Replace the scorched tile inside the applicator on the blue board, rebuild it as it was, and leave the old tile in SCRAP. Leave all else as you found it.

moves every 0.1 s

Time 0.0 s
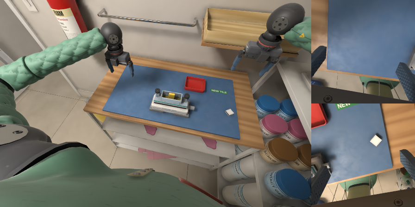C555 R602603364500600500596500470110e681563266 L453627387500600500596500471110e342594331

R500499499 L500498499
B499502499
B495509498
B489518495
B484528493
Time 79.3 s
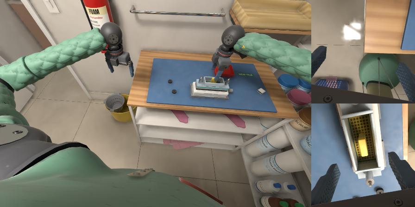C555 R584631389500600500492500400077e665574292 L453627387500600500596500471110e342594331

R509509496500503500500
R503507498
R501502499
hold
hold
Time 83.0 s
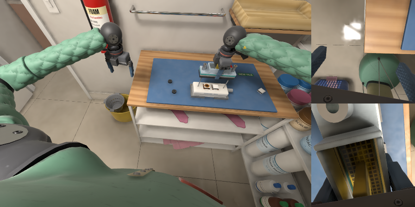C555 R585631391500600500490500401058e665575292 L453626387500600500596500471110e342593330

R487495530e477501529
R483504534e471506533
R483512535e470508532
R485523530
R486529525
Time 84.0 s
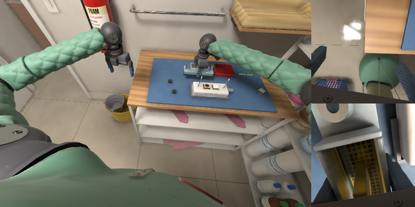C555 R569657420500600499490499401058e641585314 L453626387500600500596500471110e342593330

R486529520
R489523516
R492516510
R497511504
R499509500
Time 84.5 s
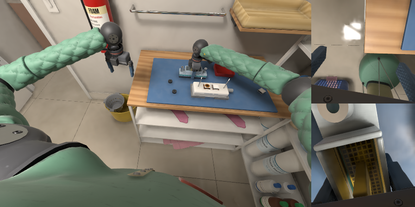C555 R565668426500600500490500401058e631590319 L453626386500600500596500471110e342593330

R501505498
hold
hold
R501499499500500500515
hold
hold
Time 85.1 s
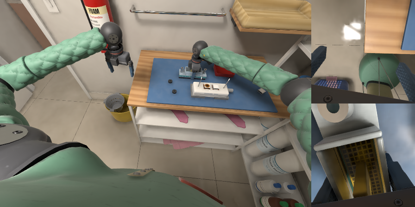C555 R565669427500600500490500401068e631591320 L453626387500600500596500471110e342593330

hold
R501497499
R501487498
R501476498
R500467499
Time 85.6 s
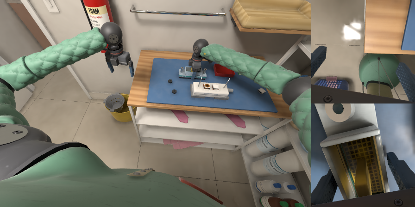C555 R565665426500600500490500401073e632589319 L453626387500600500596500471110e342593330

R500465499
R501463497
R504463492500500500476
R513465480
R522470467
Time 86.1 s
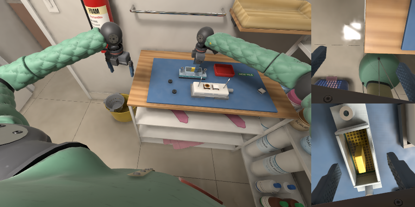C555 R567647423500600500490500401067e638581318 L453626387500600500596500471110e343593330

R529478457
R530488452
R524498448
R515505446
R507509451
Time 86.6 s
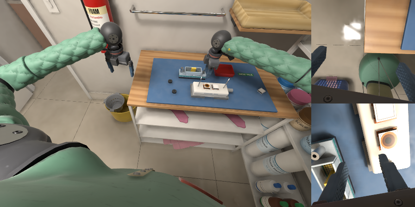C555 R578643400500600501490501401049e657580300 L453626387500600500596500471110e342593331

R504510463
R502511477
R501511489
R501507497
hold
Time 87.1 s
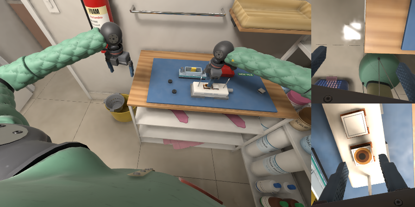C555 R580648389500600500490500401049e662582293 L453626387500600500596500471110e342594331

hold
hold
R500506498
R500514498
R501517498
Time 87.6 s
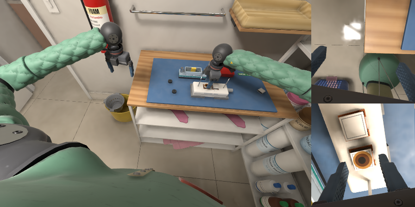C555 R580652389500600500490500401049e662584293 L453626387500600500596500471110e342593331

R501514499
R501509499
R500504499
hold
R500499498500500500480
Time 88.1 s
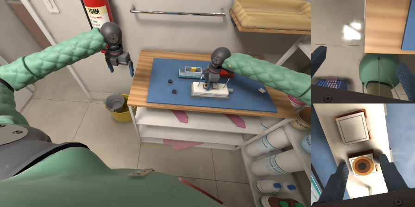C555 R580656389500600500490500401049e661586293 L453626387500600500596500471110e342593331

hold
hold
hold
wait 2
R501497499501500500494
R501490499
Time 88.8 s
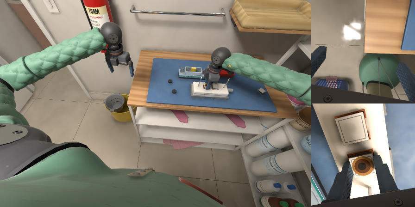C555 R580655389500600500490500401033e661586293 L453626387500600500596500471110e342593331

R502483500
R506483505501500500500
R512486513503500500500
R523488524506500499500
R532489535509500499500
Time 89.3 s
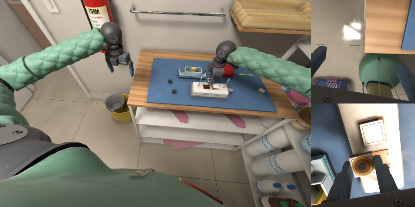C555 R586648397501600506490506401033e662582293 L453626387500600500596500471110e342594331

R539493541511500499500
R540497543511500499500
R541501544512500499500
R540505544512500499500
R540509543512500499500
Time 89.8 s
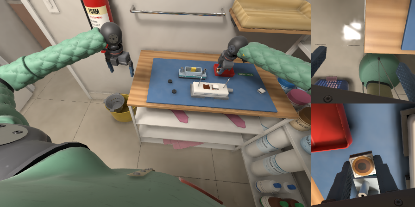C555 R606649419502597524490525404033e663582293 L453626387500600500596500471110e342593330

R540511543511500499500
R539511542511500498500
R536509539511500498500
R530507532509500499500
R520506521507500499500
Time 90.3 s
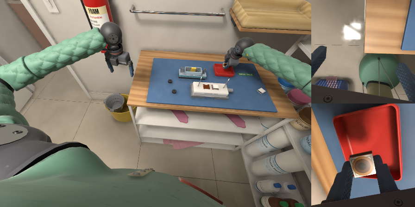C555 R624654438504592540491540409033e659585295 L453626387500600500596500471110e342593330

R511503510
R503500502502500500500
R501498499
hold
R500501499
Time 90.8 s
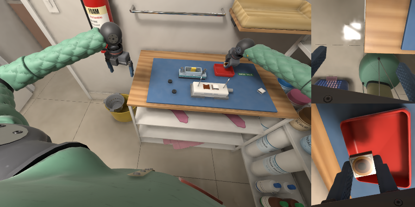C555 R626655440504591542491542410033e659586296 L453626387500600500596500471110e342593330

R500507500e491503509
R500513501499500500500
R500513500497500500500
R499512498493500501500
R500508497488500501500
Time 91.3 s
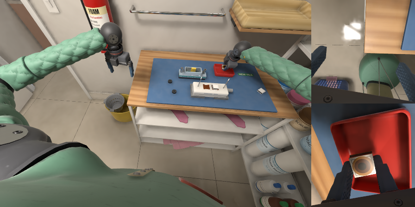C555 R625662441504593536491536407033e656587299 L453627387500600500596500471110e342593330

R500506495484500501500
R499505494482500502500
R500505494482500502500
R500504494483500502500
R500504494485500501500
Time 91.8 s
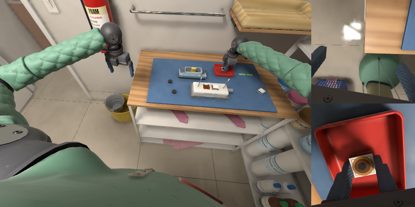C555 R625666438500600506490506401033e645586310 L453627387500600500596500471110e342593330

R500506495490500501500
R500507497
R501505498
hold
hold
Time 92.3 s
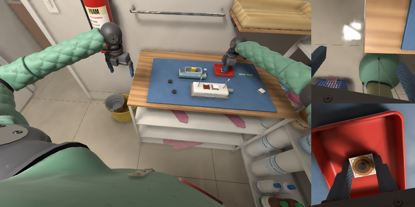C555 R625668438500600500490500400033e641586314 L453627387500600500596500471110e342593330

hold
R501500499500500500510
R501500499500500500509
hold
R500499498
R500497498
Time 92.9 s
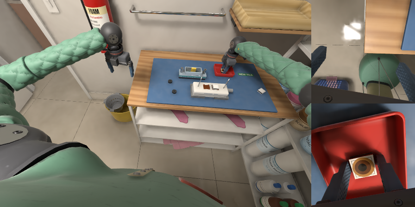C555 R625669438500600500490500400042e641586314 L453627387500600500596500471110e342593330

R500492498
R500488499501500500500
R501488501507500499500
R501491502513500499500
R502493502517500499500
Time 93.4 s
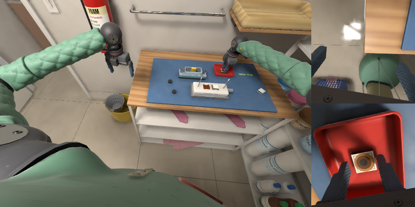C555 R625665438501600506490506401042e646585310 L453627387500600500596500471110e342593330

R501492503518500498500
R501493503518500498500
R500492504518500499500
R501490503514500499500
R500487501510500499500
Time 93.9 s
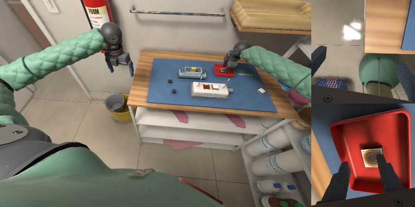C555 R625661441504593537491538408042e656587299 L453627387500600500596500471110e342593330

R499484500
R502483497502499500500
R509485490499497500500
R519491481496494498507
R530494470493491497500
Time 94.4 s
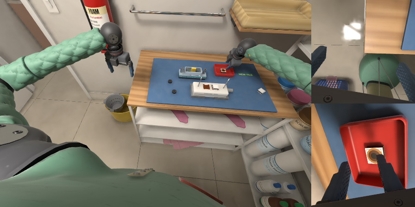C555 R629655438504592540495540408042e661584294 L453627387500600500596500471110e342593330

R537496462490489497500
R541498458489487497500
R540501459490487497500
R541503458490486497500
R540504458489486498500
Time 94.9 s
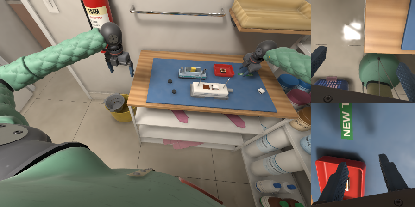C555 R648655418503597524518523404049e671579281 L452627387500600500596500471110e341593330

R540504458489487499500
R540505457489487499500
R539506458490486499500
R538506459490486500500
R532505465492489500500
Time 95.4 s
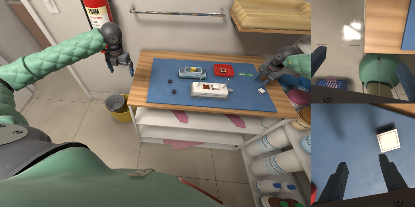C555 R668658397500600506541506409049e678576269 L452627387500600500596500471110e341593331

R524504474494492500500
R514507484496495500500
R505509493
R500506498
hold
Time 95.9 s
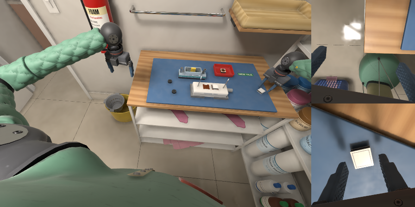C555 R675663390500600500549500413049e679577266 L452627387500600500596500471110e341594331

hold
hold
hold
hold
R499498500
R498498500
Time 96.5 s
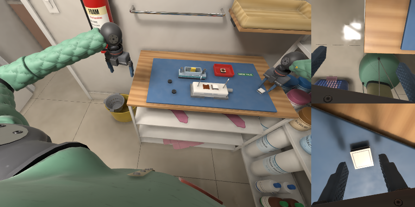C555 R675662390500600500548500413049e679577266 L452627387500600500596500471110e341594331

hold
hold
hold
R500504499
R500511499
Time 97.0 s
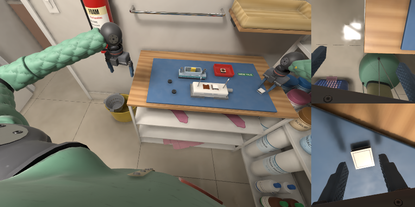C555 R674664390500600500548500413049e679577266 L453627387500600500596500471110e341594331

R499514499
R499512500
R500507499
R500503499
hold
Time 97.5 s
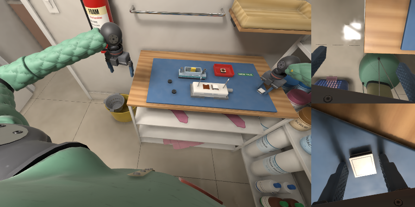C555 R674669390500600500548500413049e678579267 L452627387500600500596500471110e341593331

hold
R499498498500500500480
hold
hold
hold
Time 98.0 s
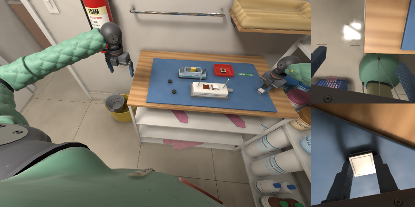C555 R674669390500600500548500413033e678579267 L452627387500600500596500471110e341594331

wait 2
R500498499500500500494
R498494499
R494489499500501500500e497497510
R484485499500503500500
R472484499500505500500
R460482501500507500500
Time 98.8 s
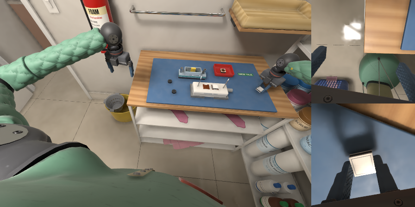C555 R668664390500600500545500411033e678577267 L452627387500600500596500471110e341593331

R453480503500508500500
R449479506500509500500
R450481507499509500500
R451481509500509500500
R450482511500509500500
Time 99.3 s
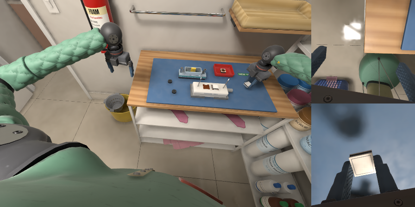C555 R644655394500600500531500405033e676576273 L453627387500600500596500471110e341594331

R451482512500509500500e484500530
R451484513500508501500e482499533
R450485513500509501500
R448488512500509500500
R448490509500509500500
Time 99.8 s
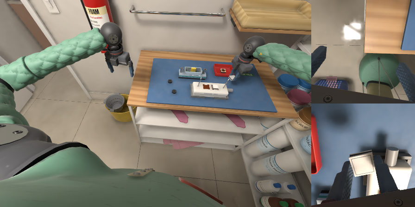C555 R618648401500600500515500401033e669575286 L453627387500600500596500471110e342593330

R449493504500509500500
R447497496500509500500
R448500488501509500500
R453502480501509501500
R455503475500509501500
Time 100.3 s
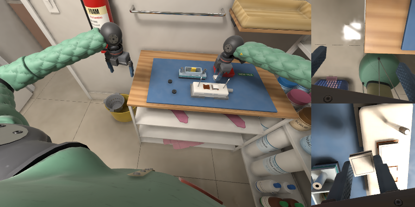C555 R592647398500600500499500400033e663578293 L453627387500600500596500471110e342593330

R464504474500507500500
R474504478500505500500
R486506485500504501500
R494508492
hold
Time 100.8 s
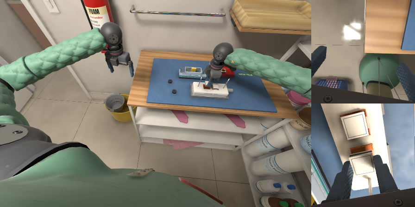C555 R580650389500600500490500401033e662582294 L453627387500600500596500471110e342594331

hold
hold
hold
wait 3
R502500498
hold
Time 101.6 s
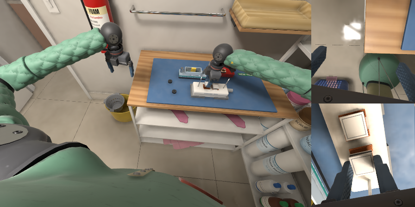C555 R580651389500600500490500401033e662582293 L453627387500600500596500471110e342594330

hold
hold
R500502499500500499500
R499505499
R499507499
R500506499
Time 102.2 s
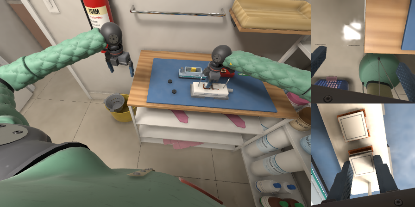C555 R579653389501600500490500401033e662583294 L453627387500600500596500471110e342594330

R501505499
R501503499
R500502499
R500501499
hold
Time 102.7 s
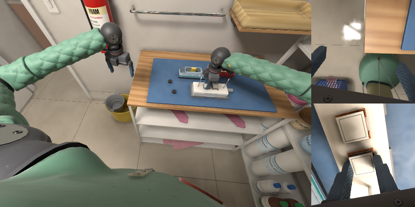C555 R579656389501600500490500401033e661584294 L453627387500600500596500471110e342594331

R501500499
hold
hold
R501500499499500500511
hold
hold
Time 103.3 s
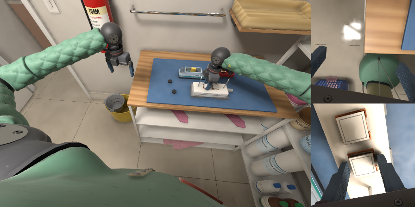C555 R580656389500600499490499401044e661584294 L453627387500600500596500471110e342594331

hold
R500491499
R500480500
R499470510501500500532
R498466525
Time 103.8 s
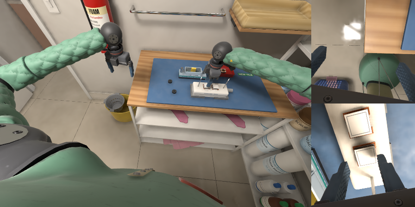C555 R579648392501600500490500401044e661581295 L453627387500600500596500471110e342594331

R495467539
R491471546
R484480549
R477490548500500500500
R474502543
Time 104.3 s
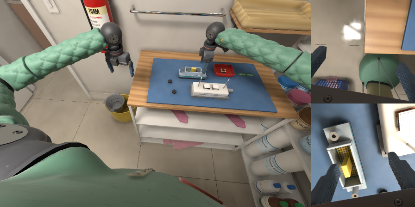C555 R572638416500600499490499401076e647576311 L453627387500600500596500471110e342594330

R474511539
R480518529
R490521514
R498516503
hold
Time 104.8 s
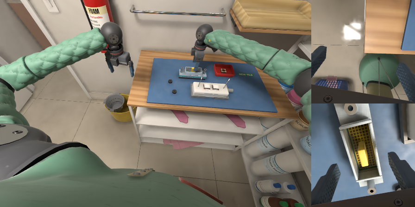C555 R565647426501600499490499401076e635580320 L453627386500600500596500470110e343594330

R501501498
hold
hold
R500498499
R501500499
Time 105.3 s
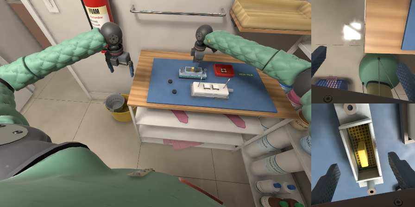C555 R565647427501600500490500401076e635580321 L453627387500600500596500471110e342594330

R501507499
R501517499
R500525499
R500528499
R500530498
